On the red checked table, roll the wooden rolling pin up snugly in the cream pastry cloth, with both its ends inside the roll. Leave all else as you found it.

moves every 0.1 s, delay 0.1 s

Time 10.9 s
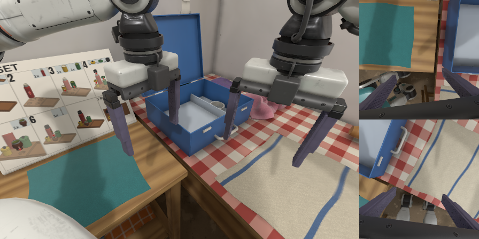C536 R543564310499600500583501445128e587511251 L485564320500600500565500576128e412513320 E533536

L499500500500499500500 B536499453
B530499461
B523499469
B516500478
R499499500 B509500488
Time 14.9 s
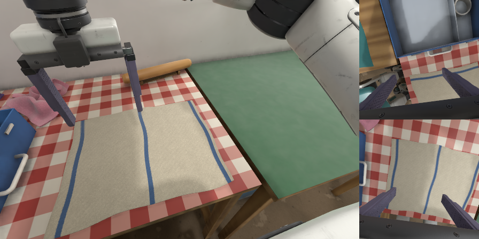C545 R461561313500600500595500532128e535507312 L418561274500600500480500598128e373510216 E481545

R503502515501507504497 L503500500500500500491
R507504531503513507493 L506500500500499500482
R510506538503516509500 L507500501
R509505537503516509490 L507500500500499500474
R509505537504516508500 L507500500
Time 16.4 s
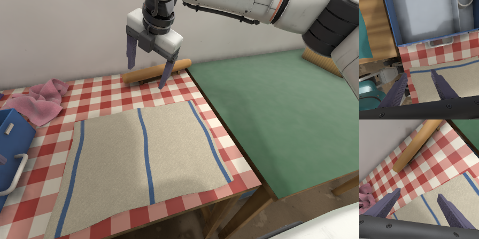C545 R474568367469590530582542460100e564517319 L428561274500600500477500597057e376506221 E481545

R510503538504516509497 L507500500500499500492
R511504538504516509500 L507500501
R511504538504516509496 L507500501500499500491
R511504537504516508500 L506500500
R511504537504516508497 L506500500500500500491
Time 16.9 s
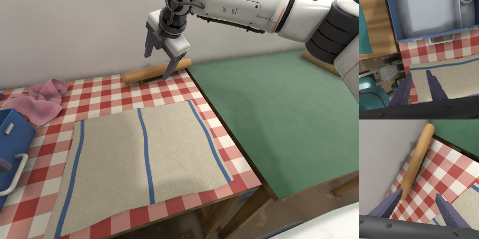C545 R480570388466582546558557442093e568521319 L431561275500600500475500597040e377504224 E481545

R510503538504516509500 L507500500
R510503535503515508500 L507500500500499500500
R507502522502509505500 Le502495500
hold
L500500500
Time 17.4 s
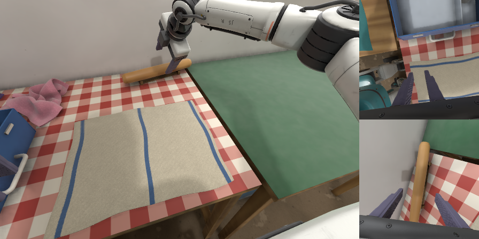C545 R485572404469576557536565433090e566525320 L434561275500600500474500597031e379503225 E481545

hold
R499502501500500500487
R496510508
R492520515500500500475
R489525518
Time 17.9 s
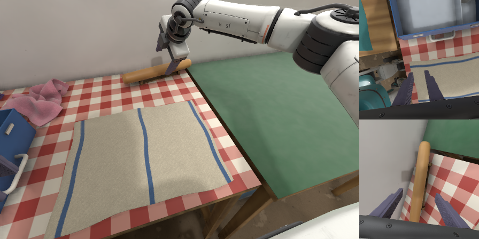C545 R484575406469576557536565433089e565526321 L434561275500600500474500597031e379502225 E481545

R490524518501500500480
R491522517
R492520516
R492519514500500500500
R493516512
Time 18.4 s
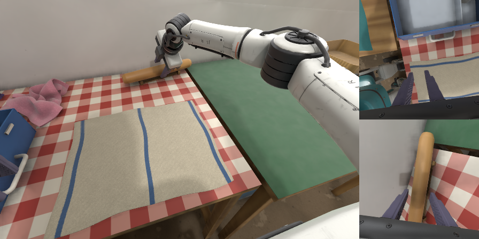C545 R479587416469575558536566434060e552534321 L434561275500600500474500597031e379502225 E481545

R496509508
R498503503
hold
R500500500500500500460
R501500500500500500460
R501500500500500500460
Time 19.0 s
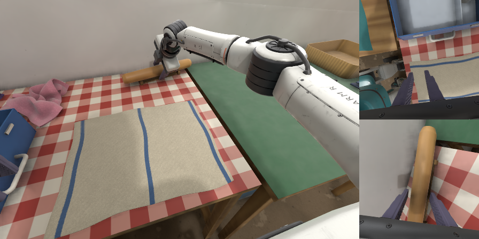C545 R477591418469575558536566434060e545537321 L434561275500600500474500597031e379502225 E481545

hold
R500500500500500500460
R500500500500500500490
R500500500500500500490
R500500500500500500490
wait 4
R500487496498501499500
R500475490495502498500
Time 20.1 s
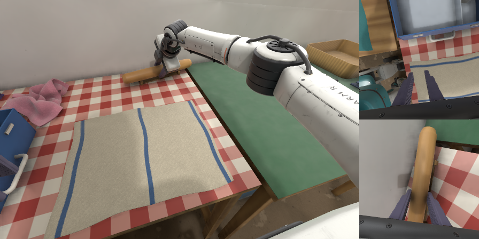C545 R477591418468575558536566434043e545537321 L434561275500600500474500597031e379502225 E481545

R500471481495502498500
R501479471494502497500
R502490462493502497500
R500497453492503497500
R500501448491503497500
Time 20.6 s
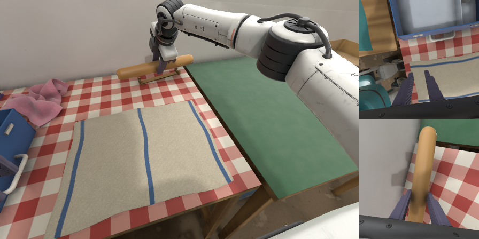C545 R478581406475583550536556426043e550529321 L434561275500600500474500597031e379502225 E481545

R501502447491503497500
R501503446491503497500e512488499
R501503446491502497500e508489499
R500502446491502497500e507490498
R501502446491503497500
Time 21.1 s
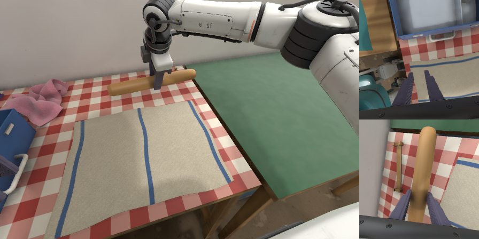C545 R478582377482591538535541416043e558523320 L434561275500600500474500597031e379502225 E481545

R500502446491503496500
R500502446491503496500
R500503446491503497500
R500502446491503497500
R500502445491502497500
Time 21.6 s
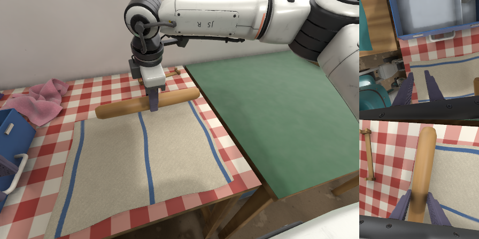C545 R478584348490597523532525409043e559519319 L434561275500600500474500597031e379502225 E481545

R500502445491502497500
R500502446491503497500
R500502447491503497500
R499504453492502497500e490498499
R500507461493502497500e491499499
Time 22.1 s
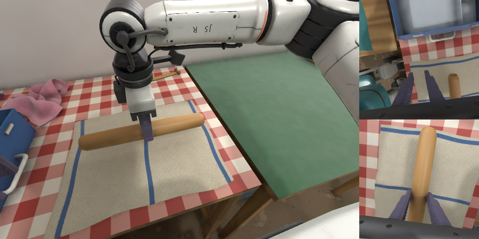C545 R478585319497600508528509404043e555518319 L434561275500600500474500597031e379502225 E481545

R500510471495502498500
R500514479497501499500
R500517487498500500500
R500518493
R500511497
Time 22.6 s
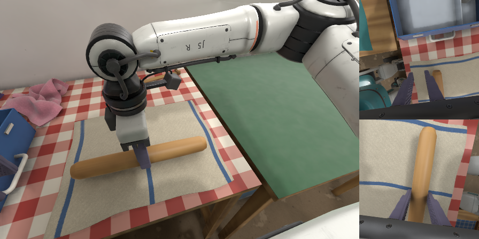C545 R478592305500600500525500403043e552520319 L434561275500600500474500597031e379502225 E481545

hold
hold
hold
R500502500500500500519
hold
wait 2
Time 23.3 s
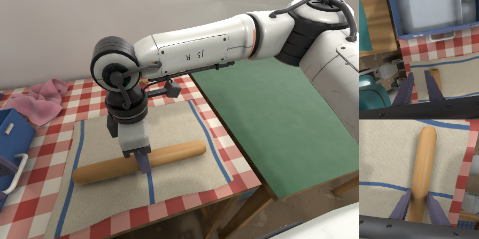C545 R478595304500600500526501403043e551521320 L434561275500600500474500597031e379502225 E481545

hold
hold
R500490500 L501504500
R501474500 L503510499
R507468499500500500496 L505515497
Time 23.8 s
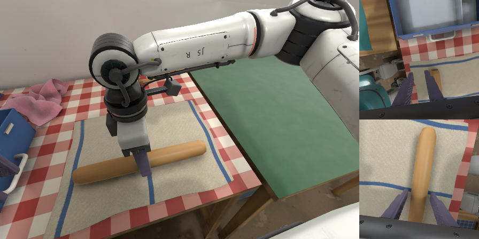C545 R478592304500600500526500403062e551521320 L434562275500600500474500597031e379502225 E481545

R518473497 L507518497
R530484494500500500489 L508521497
R541494492 L508522496
R547500491499500499483 L508523495e500503505
R548504490 L509525496e500503506
